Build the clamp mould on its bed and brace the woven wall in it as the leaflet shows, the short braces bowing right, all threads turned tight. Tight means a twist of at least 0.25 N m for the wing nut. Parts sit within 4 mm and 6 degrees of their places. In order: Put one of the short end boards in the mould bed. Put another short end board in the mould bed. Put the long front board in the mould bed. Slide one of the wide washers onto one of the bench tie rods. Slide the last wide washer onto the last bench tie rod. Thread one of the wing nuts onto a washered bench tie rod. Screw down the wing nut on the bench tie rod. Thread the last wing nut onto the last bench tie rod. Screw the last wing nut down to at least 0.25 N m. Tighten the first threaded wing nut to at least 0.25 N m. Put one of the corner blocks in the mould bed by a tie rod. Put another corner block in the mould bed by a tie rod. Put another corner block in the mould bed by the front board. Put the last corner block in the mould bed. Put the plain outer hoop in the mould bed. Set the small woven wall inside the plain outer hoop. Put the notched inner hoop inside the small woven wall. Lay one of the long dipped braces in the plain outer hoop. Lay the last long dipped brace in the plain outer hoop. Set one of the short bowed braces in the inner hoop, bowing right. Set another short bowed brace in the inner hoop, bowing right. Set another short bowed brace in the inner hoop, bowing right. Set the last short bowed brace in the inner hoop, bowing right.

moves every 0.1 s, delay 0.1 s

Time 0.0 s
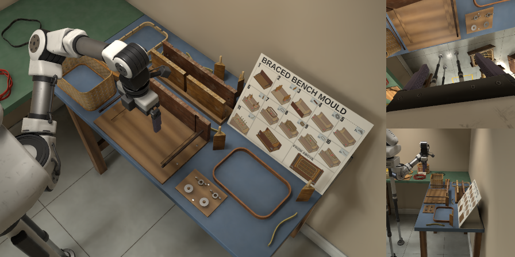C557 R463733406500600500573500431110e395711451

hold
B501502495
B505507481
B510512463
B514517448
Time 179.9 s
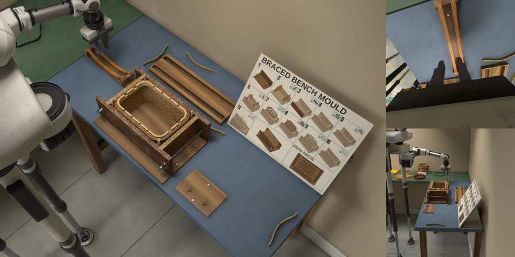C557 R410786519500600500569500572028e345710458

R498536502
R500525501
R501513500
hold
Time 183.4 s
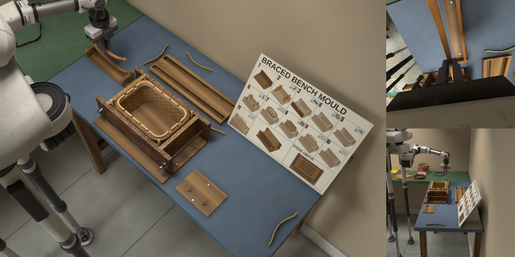C557 R417775508494600495568508573010e348703459

R540498449495500504500e519492512
R540500449495500504500e523492514
R540500449495500504500e527494516
R541501449495500503500e531496517
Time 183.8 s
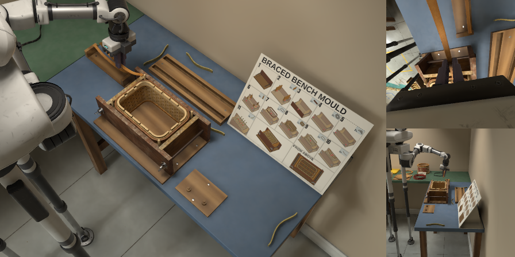C557 R434774487488599489567516572010e356699464

R541500449495500503500
R540500450496500503500
R540501450497500503500
R539504451497500502500e546500515
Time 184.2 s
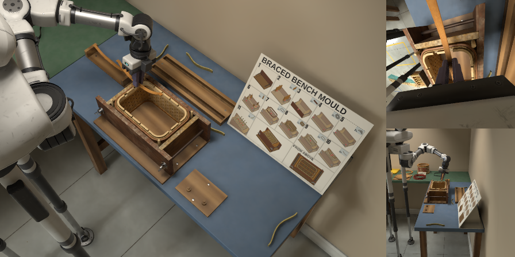C557 R451774466483597484566523571010e371698471

R533515460497500502500
R524526472
R512529485
R504524495
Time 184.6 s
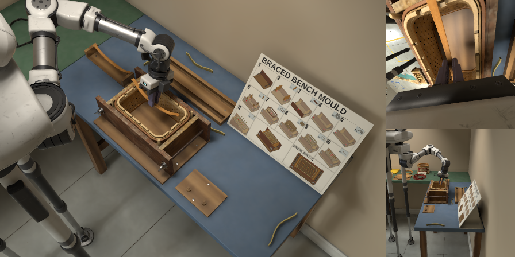C557 R464782451480596481566527570010e389700477

R500513500
R500505501500500500500
hold
R500500500
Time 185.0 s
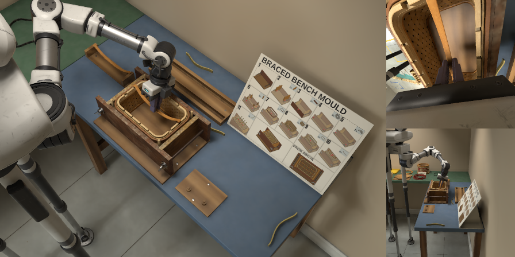C557 R464787451481596481566527570010e391704478

hold
R500501500
R500503500499500500500
R500504500
R500504500
hold
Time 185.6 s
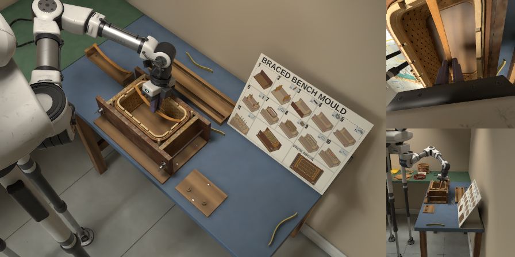C557 R464788450481596480566528570010e391705479

R501501501
hold
hold
R500502499
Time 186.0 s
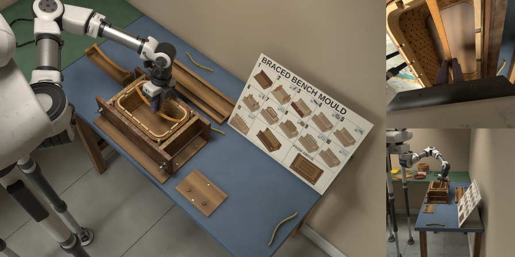C557 R465788451481596480566528570010e391706479

R500503500
R501503501504500497500
R502503502507500493500
R502503502510500490500
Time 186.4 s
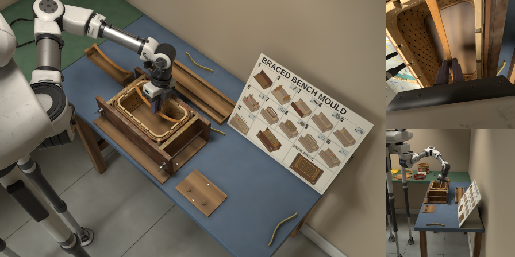C557 R465789451482597482566526570010e391706479

R502503503511500490500e488490496
R503503503510500491500
R502503503507500493500
R500500500500500500500
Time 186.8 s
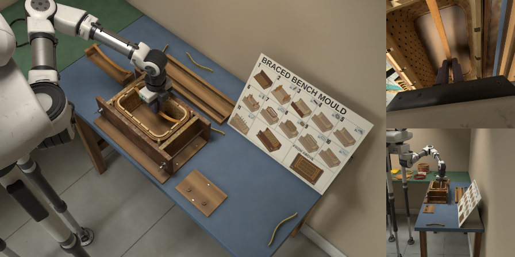C557 R466790452496600496568506573010e386703477

R499500499496500503500
hold
hold
hold
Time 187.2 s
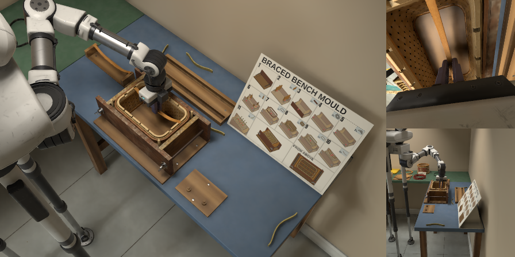C557 R466790452496600495568507573010e386703477

hold
R500499499499500501500
R498496498495500505500
R497492497491500509500
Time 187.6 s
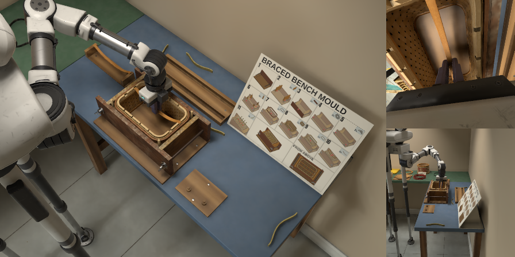C557 R466790452494600494568508573010e386703477

R497490496489500510500
R497491497490500509500
R498495498494500506500
hold
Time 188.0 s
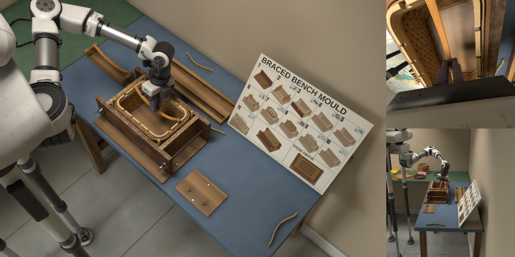C557 R464786450481596480566527570010e390704478

hold
hold
R500502500
R500504500501500500500
R500505500
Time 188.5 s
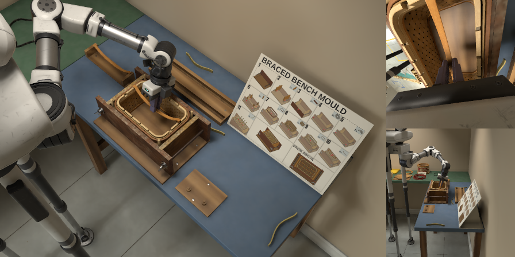C557 R464787450480596479566529570010e391705479

R500504500
R500502501
R501501501
R501501501
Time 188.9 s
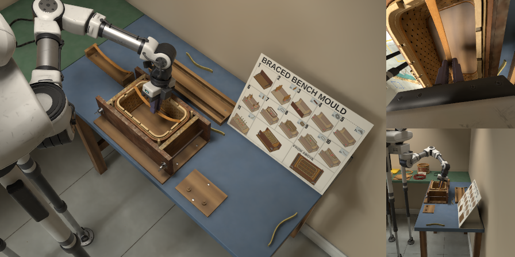C557 R464788450480596480566528570010e391705479

hold
R500502500
R500503500501500499500
R501503501504500496500
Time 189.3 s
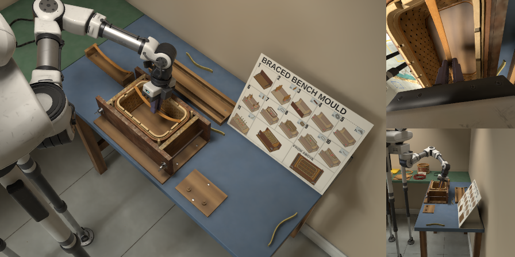C557 R464789451480596480566528570010e392706479

R501503502508500493500
R502503503510500491500e490489496
R503503503510500490500
R503503503509500491500
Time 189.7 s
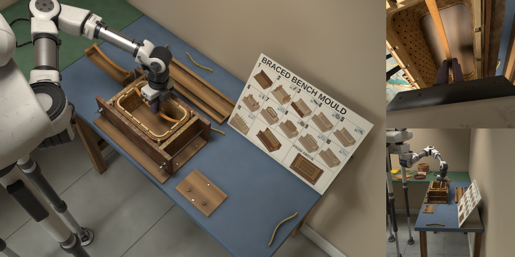C557 R465790451489599489568515572010e389704478

R502503502508500493500
R501503501504500496500
R500500500498500501500
hold
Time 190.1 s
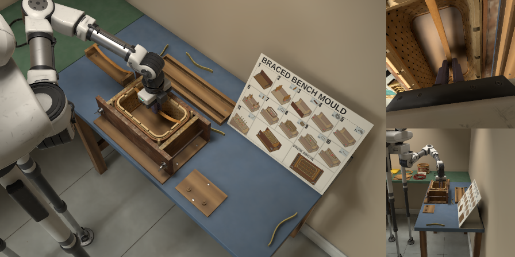C557 R466790452499600500568500573010e385702477

hold
hold
hold
hold
R499497499497500503500
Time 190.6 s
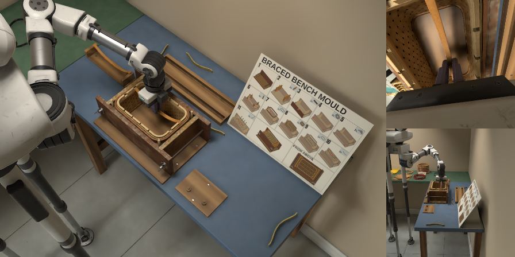C557 R466790452497600498568504573010e386702477

R498495497493500507500
R497493496491500509500
R497492497491500509500
R497492498492500508500
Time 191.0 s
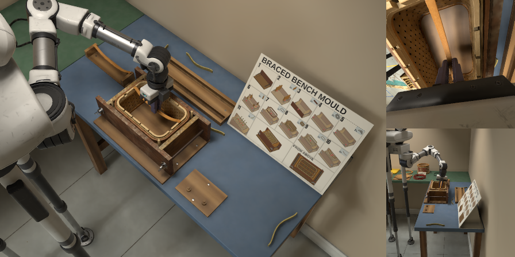C557 R465788451486598486567519572010e389703478

R498494498494500506500
R499497499497500503500
R500499500499500501500
R500500500
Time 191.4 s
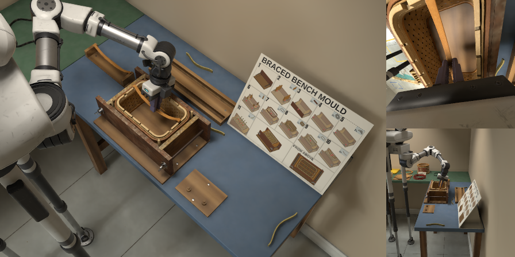C557 R464786450481596481566527570010e391704478

hold
R500501500
R499502500
R499504500
R499505499
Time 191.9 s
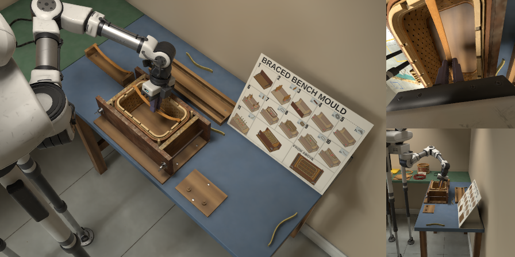C557 R464787450481596481566527570010e391704478

R500505499499499501500
R501503500
R501502501
R501501501
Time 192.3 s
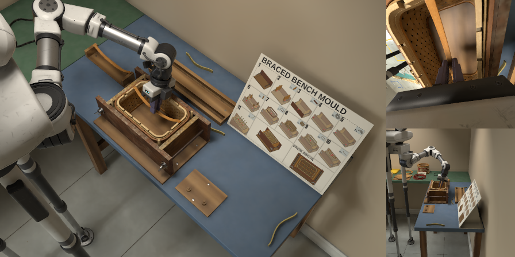C557 R464788450480596480565528571010e392705479

R500501501
R500502500
R500503500501500499500
R501504500504501496500e495495499
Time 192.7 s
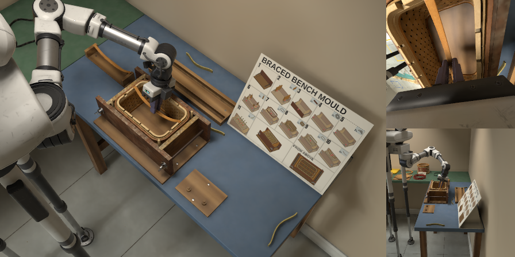C557 R464789451480596480565528571010e392705479

R500500500499500500500e500501500
R499498499
hold
hold
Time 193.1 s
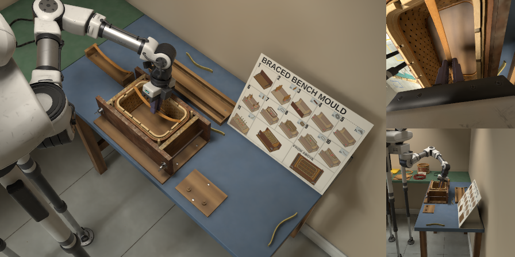C557 R464789451480596480565528571010e391706479

hold
hold
R499496499
R499492499
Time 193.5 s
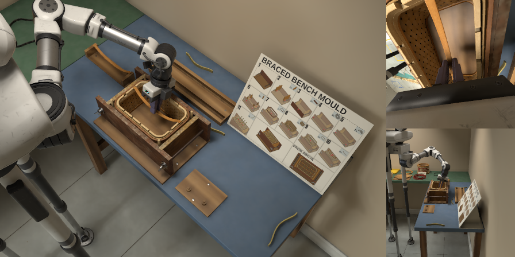C557 R464789450480596480565528571010e391705479

R499493499
hold
hold
hold
hold
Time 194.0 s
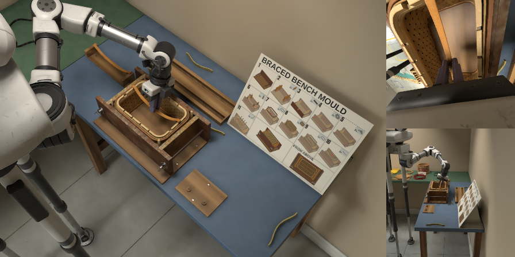C557 R464786450480596480565528571010e391704478

R500502501
R500504501
R500505500501500500500
R501503500
R501501501
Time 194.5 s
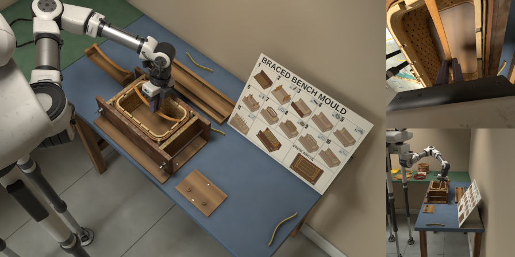C557 R464788450480596480565528571010e391705479

R501501501
hold
R500501500
R500502500
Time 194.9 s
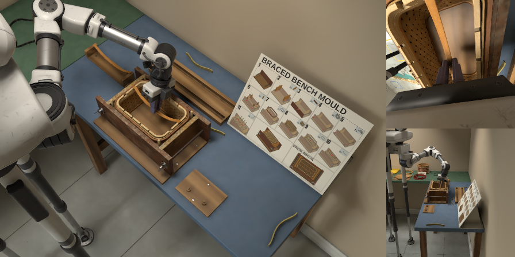C557 R464788451480596480565528571010e391705479

R501503501502500498500
R502503502505500494500
R502503502508500491500
R502503503510500490500
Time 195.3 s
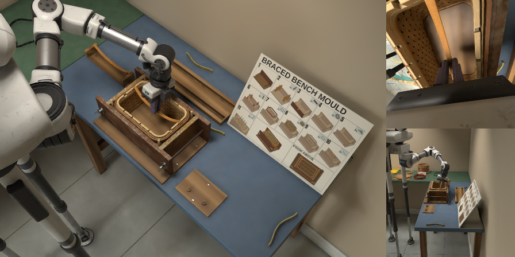C557 R465789451484597484566523572010e390705479

R503503503510500490500
R503503503509500492500
R502503502507500495500
R499500499497500503500
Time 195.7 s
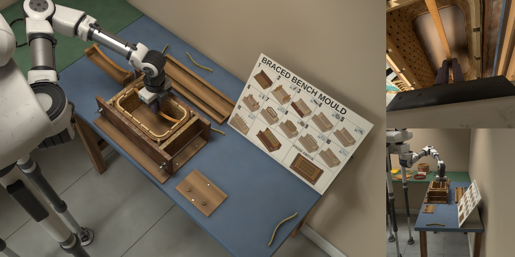C557 R466790452498600498567503574010e385703477

hold
hold
hold
hold
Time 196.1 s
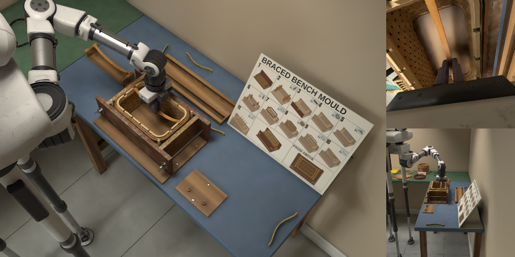C557 R466790452495600495567507574010e386704477

hold
R501500501502501498500
R501500501504501497500
R501501501504501497500
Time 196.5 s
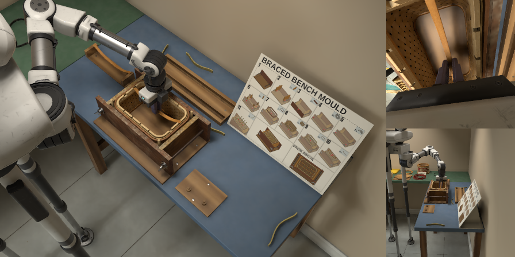C557 R466790452497600497568505573010e385703477

R500502500
hold
R500502500
hold
hold
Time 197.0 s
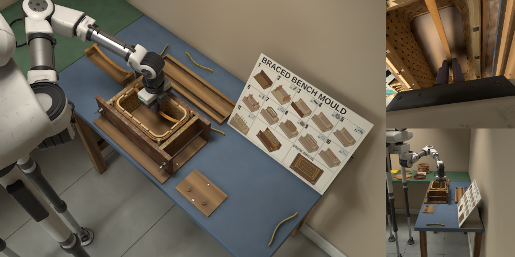C557 R466790452499600500568501573010e385703477

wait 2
R499501501
hold
R499502501500500501500
R499502501
R499502501500500501500
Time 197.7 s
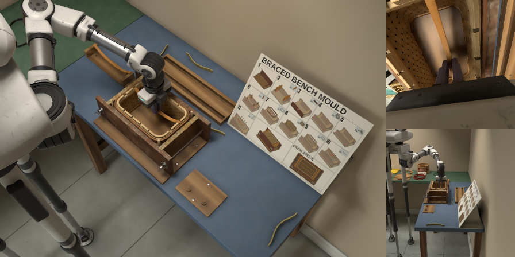C557 R466791452498600500568502573010e385703477

R500502500
R500502500
hold
hold
R500500500
hold
hold
hold
R500500500500500500512
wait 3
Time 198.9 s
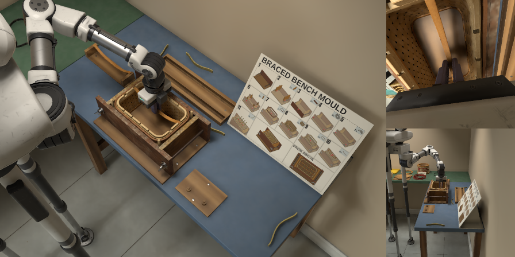C557 R465791453497600500568502573010e385703477

hold
hold
hold
hold
R500490500
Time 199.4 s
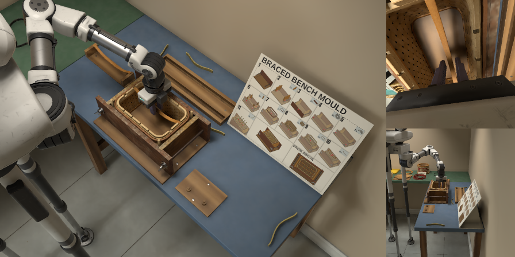C557 R465791453497600500568502573022e385703477

R500478500500500501506
R499466502
R495460508500500500500
R484464523e470482486
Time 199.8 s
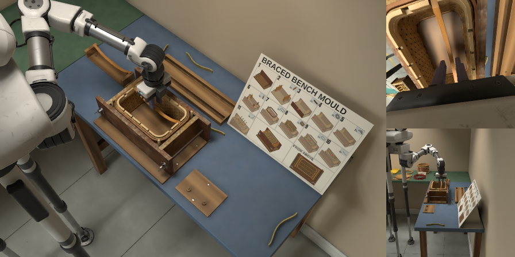C557 R465781453496600500568503573024e384699476

R473473539e460488483
R467485549500500500500e457499483
R465495553e461505484
R464500553e466507485
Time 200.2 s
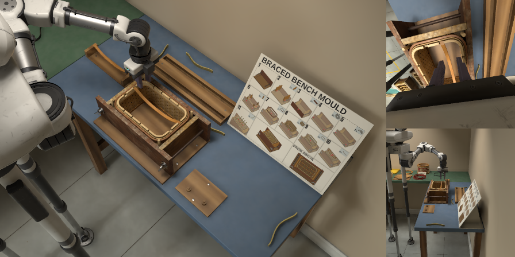C557 R452771473497600500568502573028e365695468

R464500553501500499500e471507486
R463500553e475507487
R463500553e481507490
R464501553e486508493
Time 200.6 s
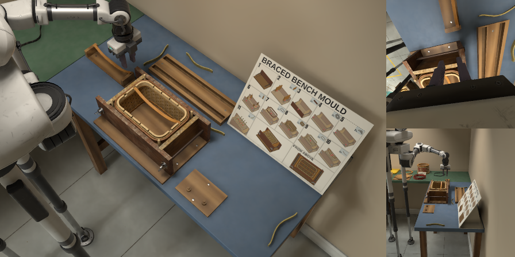C557 R438771492498600500568501573028e356698463

R465501553e490509496
R465505552e494511499
R466513550501500499500e497515502
R472530541e498522504
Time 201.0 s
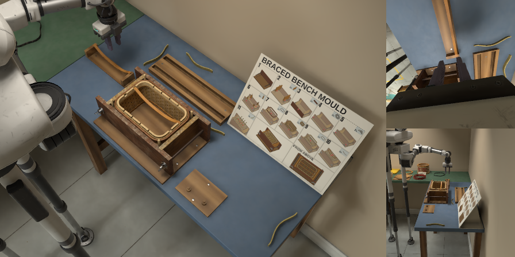C557 R423772514498600500568501573028e352702461

R480545531e502525507
R489551518
R495548509
R499538502
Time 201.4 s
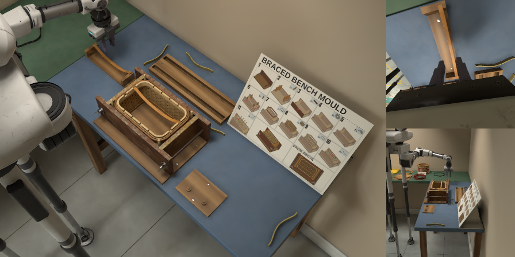C557 R415790525499600500569501573028e352712464

R501527500
R501514500
R501505500
hold
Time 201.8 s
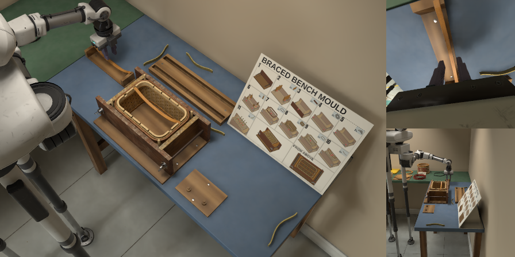C557 R415800526499600501568500573028e352719465

hold
R500509500
R500519500499500499500e501508503
R500524499
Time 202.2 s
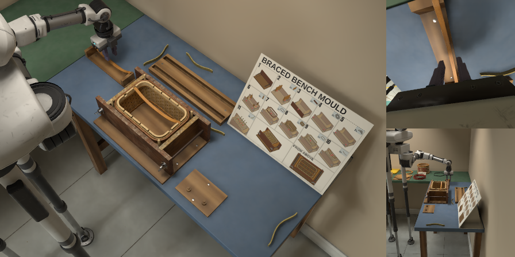C557 R415802525499600501569500573028e352720465

R500523500
R500519500
R500513500
R500507500
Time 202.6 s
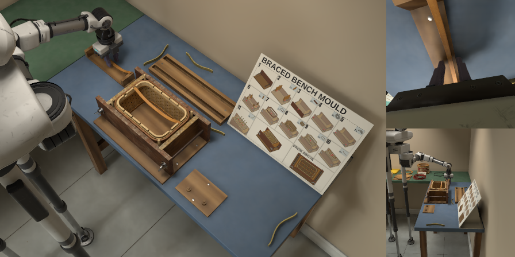C557 R415811525500600500569500573028e353725465

hold
hold
R500499500500500500472
hold
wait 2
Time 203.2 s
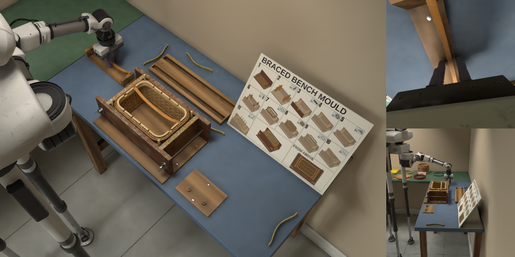C557 R415812525500600500569500573028e354726466

hold
hold
hold
hold
R500490500
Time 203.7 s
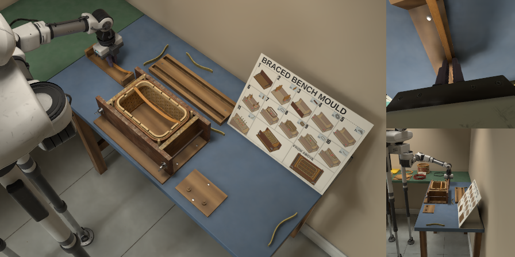C557 R415812525500600500569500573010e354726466

R500479500
R499467499e497479498
R500459498499500501500
R502450495498500502500
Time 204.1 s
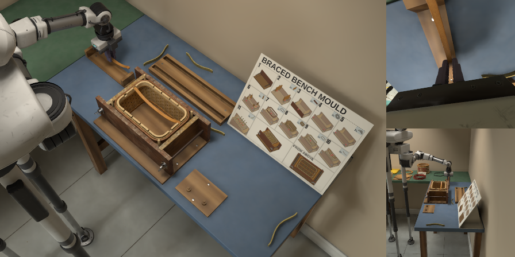C557 R415802525500600500568500573010e353722465

R505445490498500502500e500470497
R510447480497500503500e501468496
R515454469496500503500e502468495
R520470458496500503500
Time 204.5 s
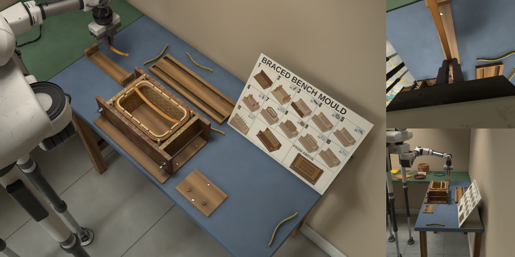C557 R418780519496600497568505573010e352709463

R524484451496500503500
R526495446496500504500e507490502
R527499445496500504500e510490504
R528500444495500504500e512491506
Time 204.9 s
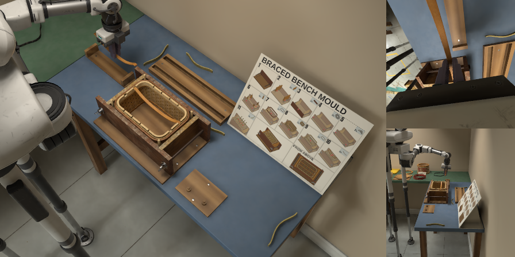C557 R428774498491599492568512572010e354701463

R528500445495500503500e518494509
R527500445495500503500e520494510
R527500445496500503500
R528500445496500503500
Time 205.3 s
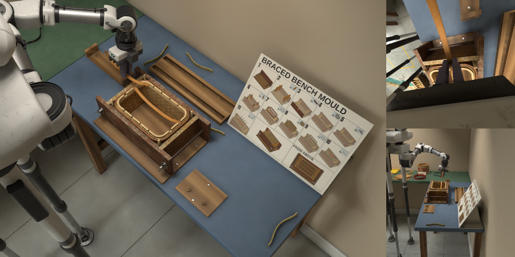C557 R440773475486598486567520571010e360698466

R528500445496499503500
R527502445496499503500e535497514
R526506448497500502500
R521516459498500502500
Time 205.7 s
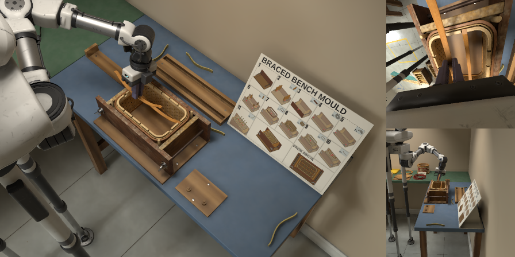C557 R451774452481596481565526571010e373696472

R514526472498500501500
R507528486
R503523495
R500513500
